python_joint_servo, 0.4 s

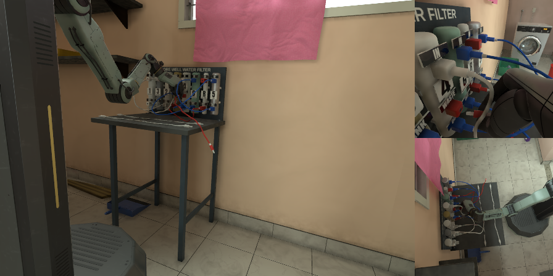R joints -2 37 91 -44 -101 95, 764 -126 869, 54 -10 -84, -19 -98 0, 0, tips 17 44 148, 22 70 150, 8 54 76, -14 51 67. Torso joints 455. Base. Camera -565 -648 887, 95 23 -20, 24 -97 5
arm.servo_j([-0.037, 0.651, 1.587, -0.768, -1.757, 1.652])
arm.gripper.move(0.000)
arm.move_thumb(0.017, 0.044, 0.148)
arm.move_index(0.022, 0.070, 0.150)
arm.move_middle(0.008, 0.054, 0.076)
arm.move_ring(-0.014, 0.051, 0.067)
torso.move(0.455)
base.move(0.000, 0.000, 0.000)

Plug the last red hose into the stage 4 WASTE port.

arm.servo_j([-0.070, 0.770, 1.370, -0.862, -1.873, 1.842])
arm.move_thumb(0.021, 0.063, 0.141)
arm.move_index(0.025, 0.053, 0.144)
arm.move_ring(-0.014, 0.051, 0.068)
